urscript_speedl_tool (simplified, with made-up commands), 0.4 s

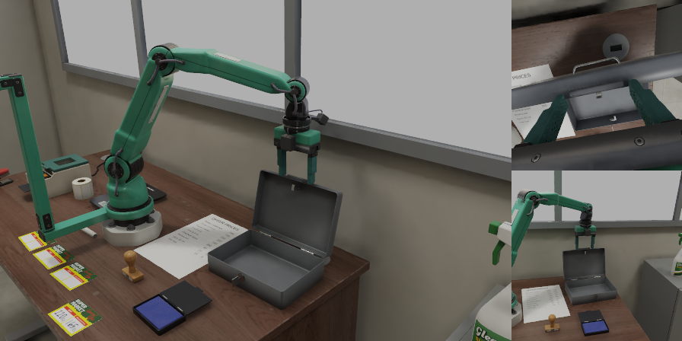R 93 439 1076, 0 100 0, 74 0 -67, 80. Camera 672, -1 37 93, 100 3 0

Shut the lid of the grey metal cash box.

speedl(in_tool([0.001, 0.000, 0.003, 0.00, 0.00, 0.00]), a=5)
rq_move(102)
